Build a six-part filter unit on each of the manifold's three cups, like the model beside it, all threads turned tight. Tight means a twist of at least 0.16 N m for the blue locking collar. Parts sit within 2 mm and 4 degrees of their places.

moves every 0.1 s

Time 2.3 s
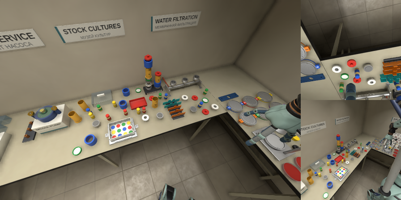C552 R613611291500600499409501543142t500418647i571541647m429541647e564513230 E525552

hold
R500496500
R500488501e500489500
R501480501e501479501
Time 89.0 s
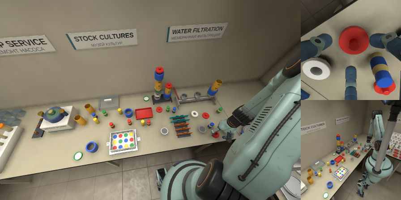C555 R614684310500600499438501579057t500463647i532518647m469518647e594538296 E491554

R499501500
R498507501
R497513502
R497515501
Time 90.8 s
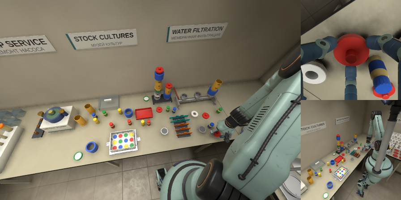C555 R613684310500600500438500579045t500470646i527515646m473515646e593538297 E491554

R500456509
R501452516
R503453524
R504456531500501501500
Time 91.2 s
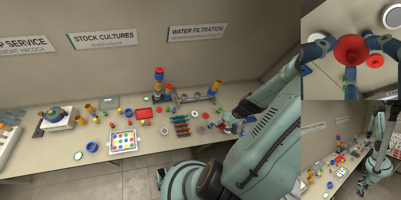C555 R614667315501600500438500579045t500470646i527515646m473515646e583526288 E491554

R504458536
R503460538500501500500
R503463539500502500500
R504464541
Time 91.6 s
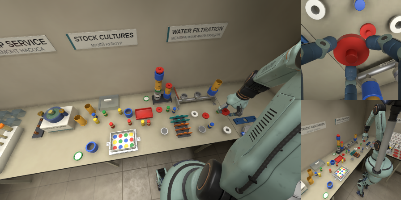C555 R615646332501600500440500580045t500470646i527515646m473515646e577522285 E491554

R505466541500501501500
R505467542
R504468544501501500500
R504469544501502500500
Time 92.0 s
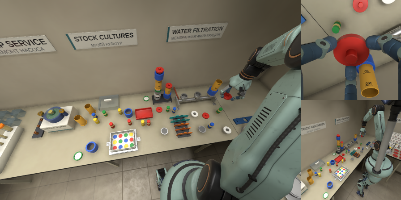C555 R618632351500600500441500581045t500470646i527515646m473515646e576524289 E491554

R505471546
R505475547
R505484547500501500500
R505494545
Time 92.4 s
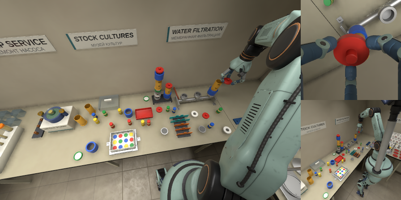C555 R620621371500600499443501582045t500470646i527515646m473515646e579533299 E491554

R504504537
R503511527
R502512515
R501509506
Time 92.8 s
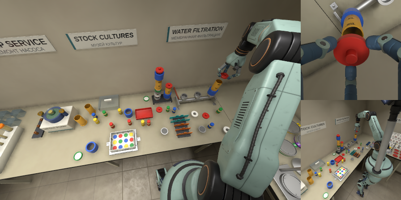C555 R621624383500600499443501582045t500470646i527515646m473515646e582543308 E491554

R500504501
hold
hold
R500506501
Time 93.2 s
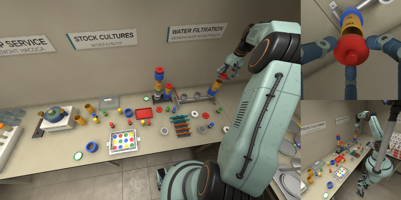C555 R621625383500600500443500582045t500470646i527515646m473515646e582543308 E491554

R500513501
R499518501
R499520501
R500518500
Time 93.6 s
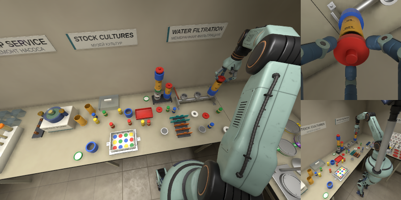C555 R621632384500600500443500582045t500470646i527515646m473515646e583546310 E491554

R500514500
R500510500
R500508500
R500507500
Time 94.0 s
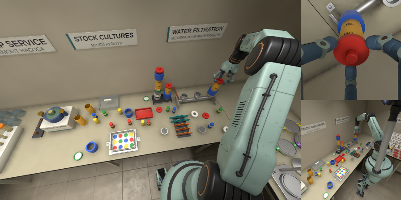C555 R621637384500600500443500582045t500470646i527515646m473515646e583547311 E491554

R500505500
R500504500
hold
R500502500
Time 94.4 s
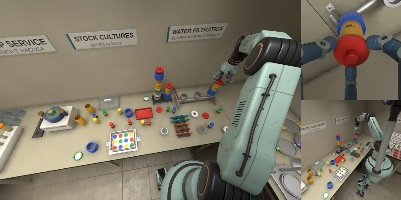C555 R621639384500600500443500582045t500470646i527515646m473515646e583547311 E491554

Rt500509497i489495497
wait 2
R500501500t500504499i494497499m506497499
Rt500499500i500499500m500499500
Rt500497500i502501500m498501500
R500501500t500496500i504502500m497502500
Rt500496500m496502500
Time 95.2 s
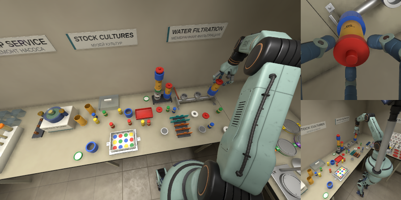C555 R621639384500600500443500582051t500467646i530517646m471517647e583548311 E491554

R500498500t500496500m497502500
R500492500
R500485500t500498500
R501476495
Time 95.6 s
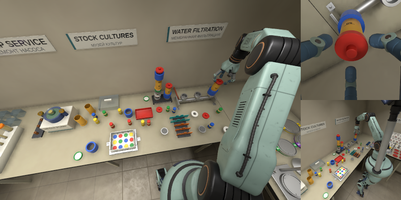C555 R621634383500600500443500582057t500464646i531518647m468518647e583546310 E491554

R503472488i501501500
R506483471500502500500
R510501455500504500500
R511514450500506500500
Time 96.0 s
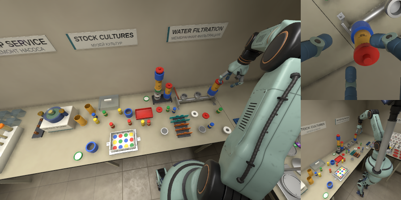C555 R624630369500600501447500585058t500463646i532519647m468518647e582536302 E491554

R511521450500507500500
R511527453499508500500
R510530456499508500500
R509533458499509500500
